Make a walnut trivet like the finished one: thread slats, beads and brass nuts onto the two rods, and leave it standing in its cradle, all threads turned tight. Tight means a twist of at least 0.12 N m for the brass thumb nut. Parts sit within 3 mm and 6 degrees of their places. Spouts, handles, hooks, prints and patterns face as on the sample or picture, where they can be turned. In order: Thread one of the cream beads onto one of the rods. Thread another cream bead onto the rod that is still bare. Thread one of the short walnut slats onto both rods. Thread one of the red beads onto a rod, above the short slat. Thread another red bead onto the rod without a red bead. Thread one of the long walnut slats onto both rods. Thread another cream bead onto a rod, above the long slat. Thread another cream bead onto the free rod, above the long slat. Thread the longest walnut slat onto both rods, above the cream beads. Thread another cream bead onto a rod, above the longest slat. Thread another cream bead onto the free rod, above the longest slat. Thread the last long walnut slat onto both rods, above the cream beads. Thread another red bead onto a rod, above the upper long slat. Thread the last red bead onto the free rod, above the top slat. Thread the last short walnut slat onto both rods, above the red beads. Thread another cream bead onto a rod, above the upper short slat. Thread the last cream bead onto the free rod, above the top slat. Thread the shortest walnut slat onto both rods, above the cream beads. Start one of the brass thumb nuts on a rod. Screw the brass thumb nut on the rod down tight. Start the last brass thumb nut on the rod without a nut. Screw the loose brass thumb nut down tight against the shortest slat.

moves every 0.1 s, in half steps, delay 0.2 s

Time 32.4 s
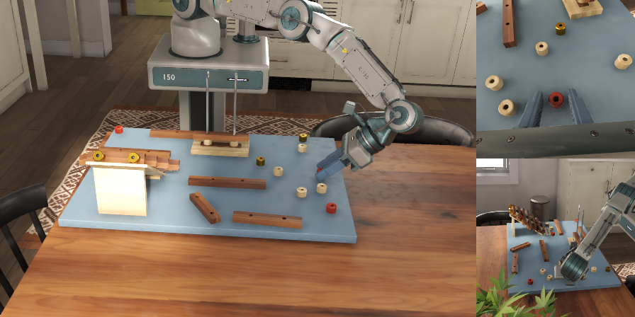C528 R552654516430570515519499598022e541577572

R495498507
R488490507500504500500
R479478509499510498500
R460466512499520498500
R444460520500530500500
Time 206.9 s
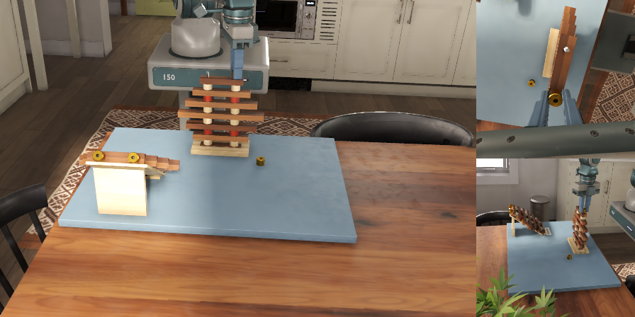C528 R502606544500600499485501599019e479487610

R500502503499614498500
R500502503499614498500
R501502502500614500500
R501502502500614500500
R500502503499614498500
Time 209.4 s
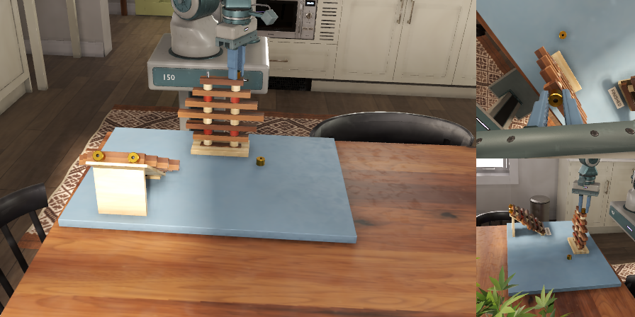C528 R502606544500600499449499414019e493489614

R500502503500502500519
hold
hold
hold
R503492503
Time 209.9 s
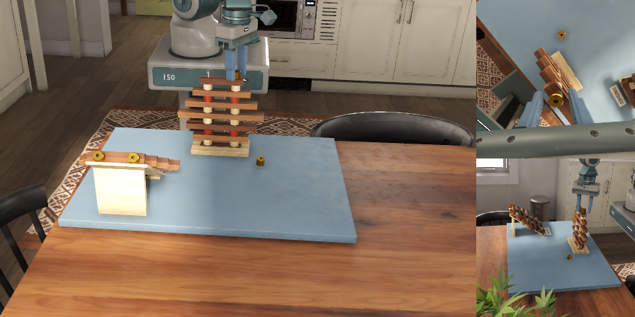C528 R502606544500600499447499415038e493489614

R504478502500498500500
R515466493500482500500
R530458480500456500500
R548468464498434501500
R560490451498420501500
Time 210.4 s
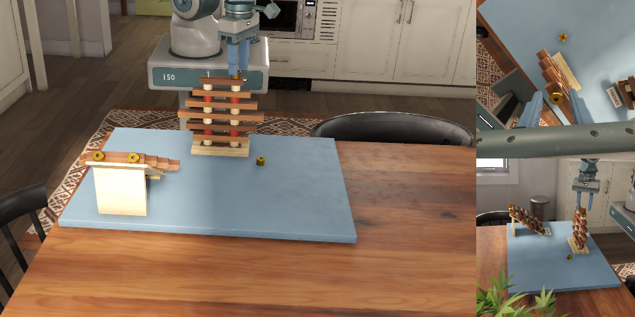C528 R504601543501600499454500411038e492488616

R560518443498414501500
R554542440501412502500
R539562447500412500500
R527580460500412500500
R512594477499412498500
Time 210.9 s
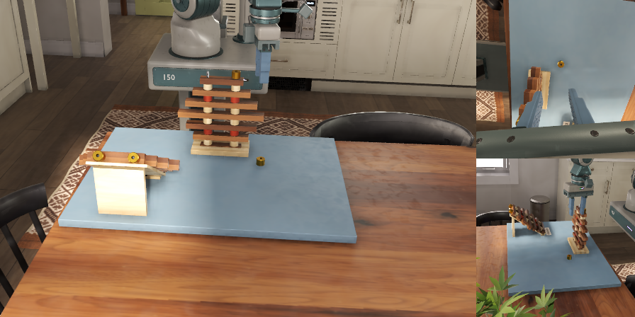C528 R518604530500600500524500403038e499493606

R501606494499414498500
R492610506499418498500
R490610513498422501500
R493598511498432501500
R495584509500446500500
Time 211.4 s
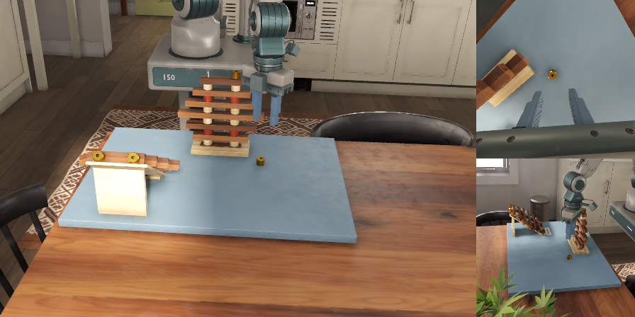C528 R520629526500600500583500445038e503503589

R497560505499460498500
R498540504499474498500
R500522503500486500500
hold
hold
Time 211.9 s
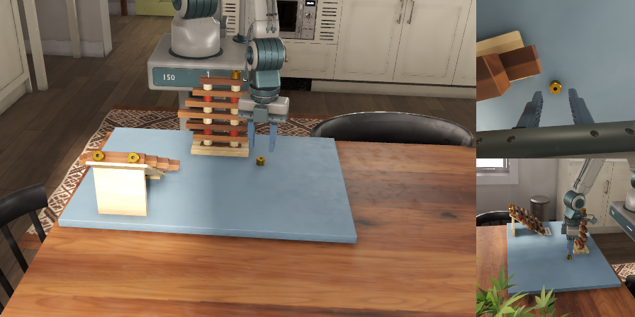C528 R519646527500600499598500480038e503512577

hold
R500510503
R500522503
R500536503
R501538502
R500534503
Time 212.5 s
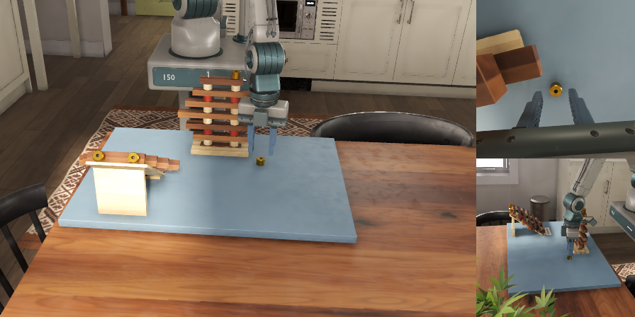C528 R519648527500600500598500481038e504514575

R501522502497500500462
R500512503
hold
hold
R500500503500498500500
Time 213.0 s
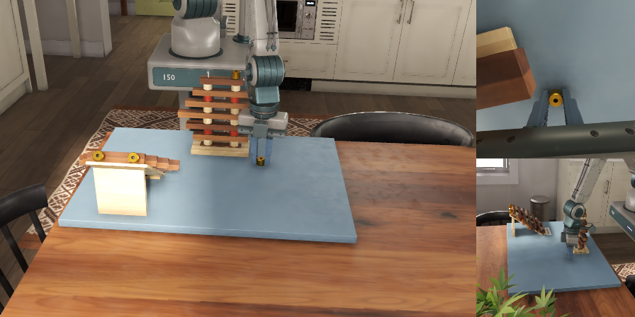C528 R519655527500600499598500481020e505518572

R500490500500492500500
R502472499500482500500
R503442495500460500500
R503420495501436502500
R498406494500420500500
R492404496500414500500
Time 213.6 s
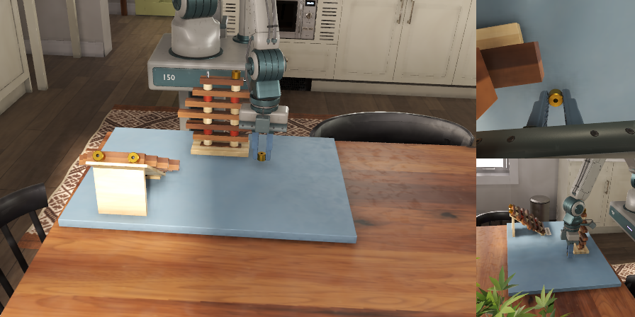C528 R519649526500600499600500495020e503515574

R486404501500412500500
R483408504500410503500
R475412510500410503500
R469414513501412502500
R461416519500412500500
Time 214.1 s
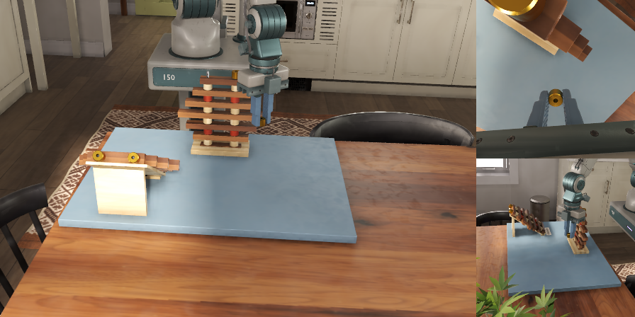C528 R517625525500600499577500564020e489502584

R456420525500410500500
R448428535501410502500
R442436540501410502500
R437448546501412502500
R435460553500410500500
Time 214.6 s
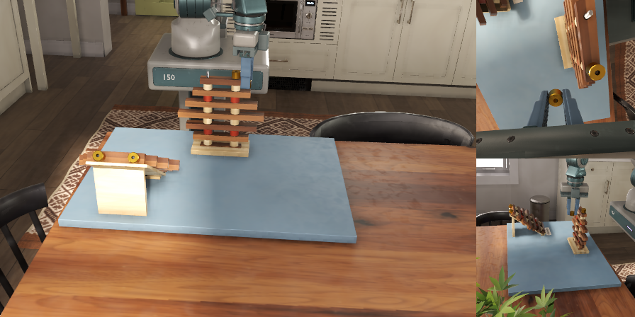C528 R507604530500600499509501600020e475492598

R439480558501410502500
R443496557501410502500
R456514551501412502500
R469524541500416500500
R483524527500428500500
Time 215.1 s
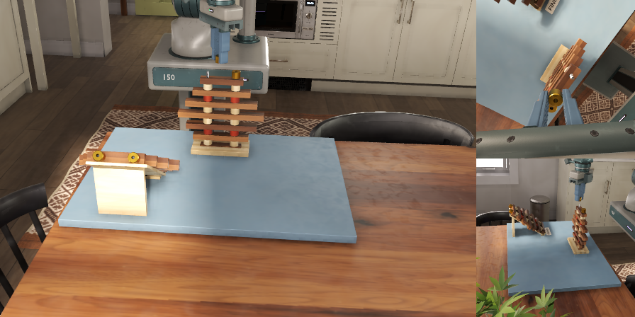C528 R491595542500600499437501577020e470486616

R490518516500442500500
R494510508501460502500
R495504504500474500500
R498500501500488500500
R500500503500496500500
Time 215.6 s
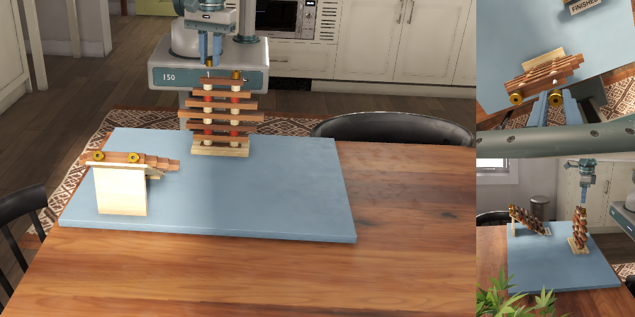C528 R486600548500600499405500531020e469485619

hold
hold
R498502494
R496504485
R496510485
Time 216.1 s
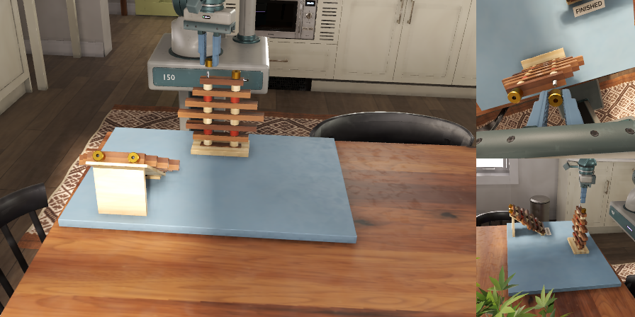C528 R486600548500600499403500525020e469485619

R498514494
R500516500
R500516503
R500516503
R500514503
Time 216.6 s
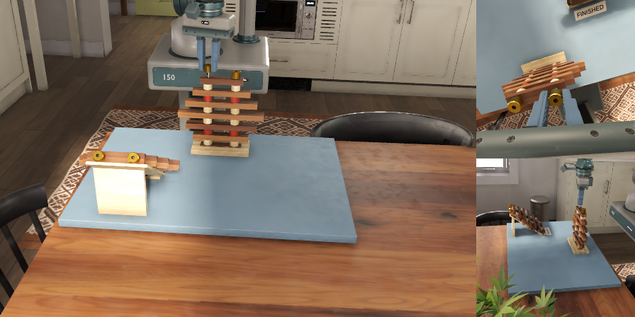C528 R485603545500600499403500526020e468486614

hold
hold
R501504504
hold
hold
R501504504499544498500
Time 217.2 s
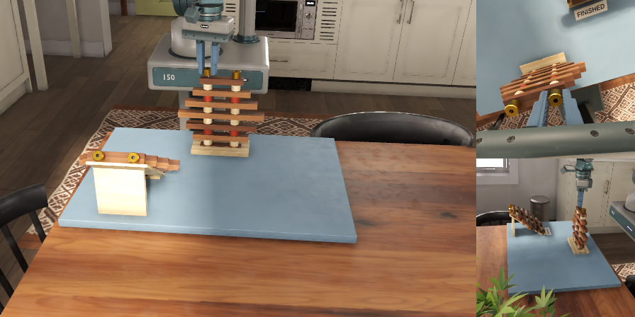C528 R485605545500600499403500526020e467486613

R501504504499588498500
R503504503499614498500
R501504502499616498500
R501504502499618498500
R501504502499618498500
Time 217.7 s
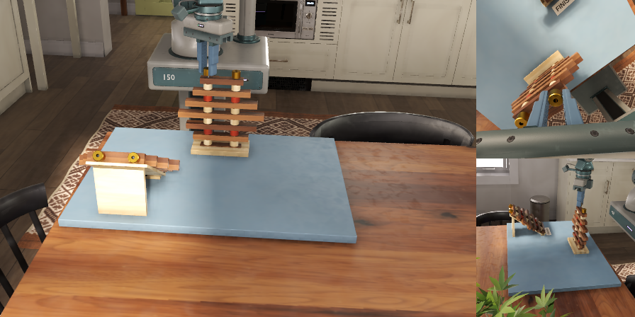C528 R485605545500600499426501567020e469486613

R503504503499616498500
R503504503499616498500
R503504503499616498500
R501504502499618498500
R501504502499618498500
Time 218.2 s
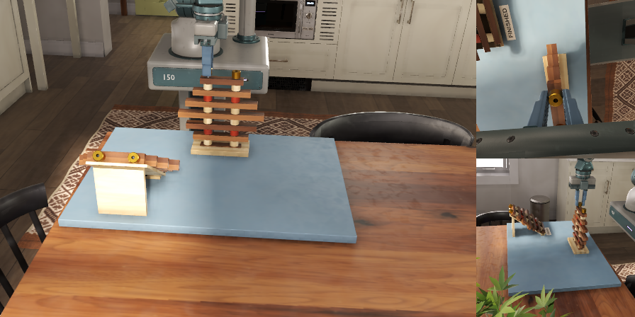C528 R485605545500600499517501598020e471486613

R501504502499616498500
R503504503499616498500
R503504503499616498500
R503504503499618498500
R501504502499618498500
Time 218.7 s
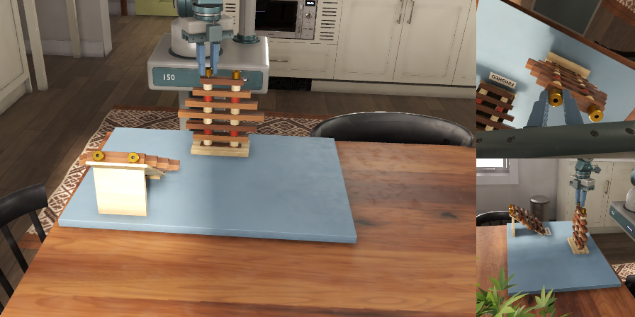C528 R485605545500600500593500538020e472486614

R501504502499618498500
R501504502499616498500
R503504503499616498500
R503504503499616498500
R503504503499618498500
